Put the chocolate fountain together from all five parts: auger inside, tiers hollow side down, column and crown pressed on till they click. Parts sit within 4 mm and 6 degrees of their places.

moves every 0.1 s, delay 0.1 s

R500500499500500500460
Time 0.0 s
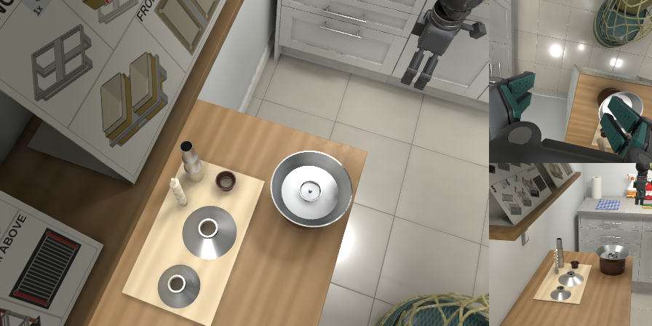C566 R595708402500600500456500410112e715654419

R496501497500499500460
R490503495501497501460
R480507490502492502460
R469511484502487504500
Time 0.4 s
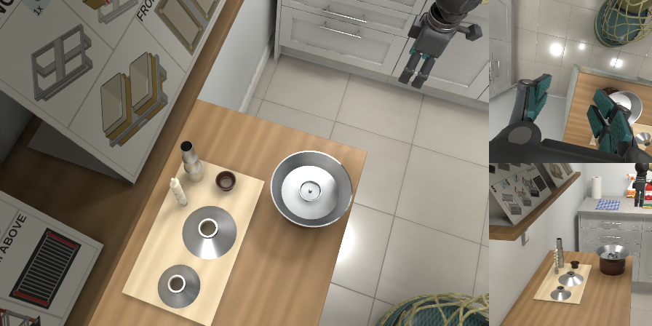C566 R591710400498600501462500408058e711652419

R460514480503482505500
R456516478505478506500e462488497
R454517477506475507500e461492497
R454517476508473507500e461493497
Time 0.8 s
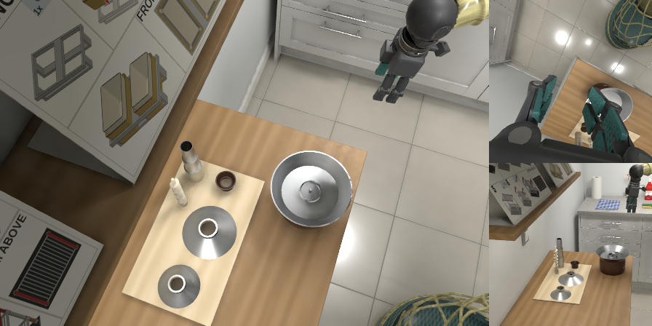C566 R572717391490599506492505400057e694646417

R455517477509471507500
R454517477511469507500
R454516477513467506500
R454516476514467506500e459496491
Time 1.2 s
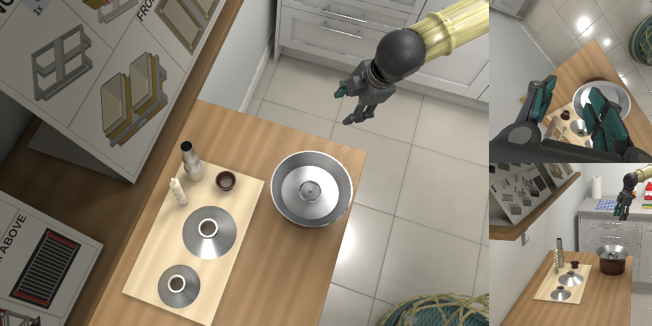C566 R552724382477596514536522409057e676642414

R454516476516466505500e457498489
R454516477518466504500e455496486
R454516477520467503500e454494483
R454516476521467502500e452494479
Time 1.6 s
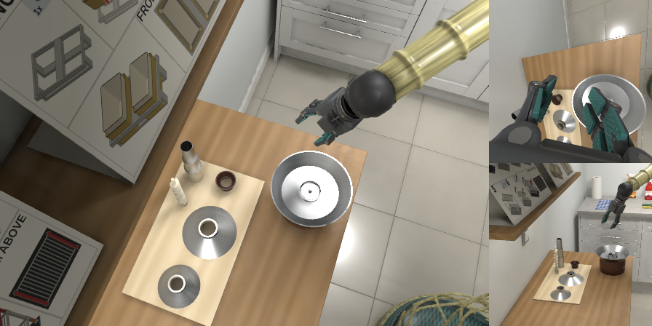C566 R532732372464590524572543446057e655640408

R454516476523467501500e451494475
R454515477524469500500e451495472
R455515476525471499500e450496469
R454515476525472498500e449496465
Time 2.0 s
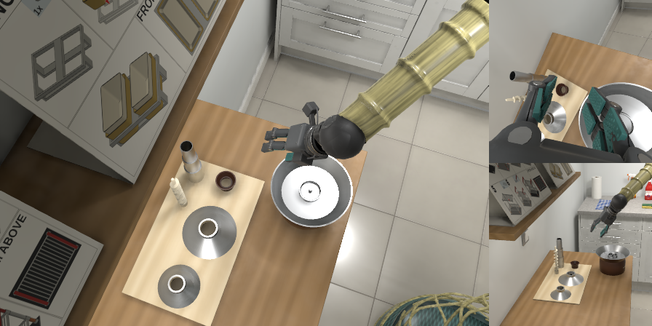C566 R512739362452581534586551501057e633638396

R454515476525473497500e449497461
R454515477526475496500e449500457
R454515477525478496500e451503455
R454515477524480496500e453506453
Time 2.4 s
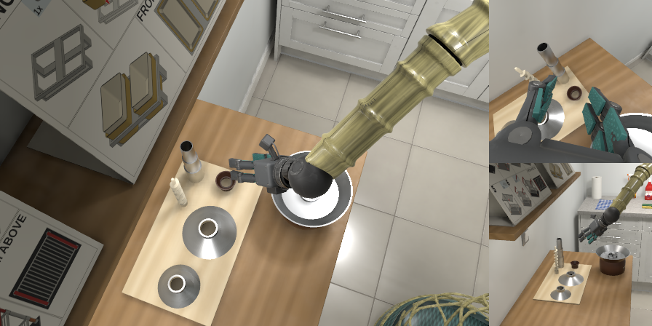C566 R489747351442569543578533553057e611637379

R454515477523482495500e455509452
R454515478522485495500e457514452
R456515480519487496500e462516455
R461515485516490496500e469518462
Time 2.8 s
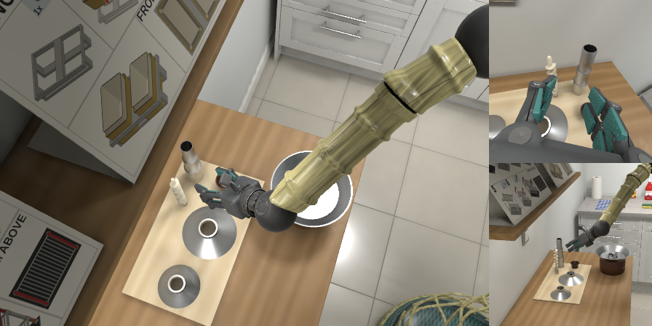C566 R472754343437561549567510574057e592643359

R470512492511493498500
R482509499506496499500
R492505502
hold
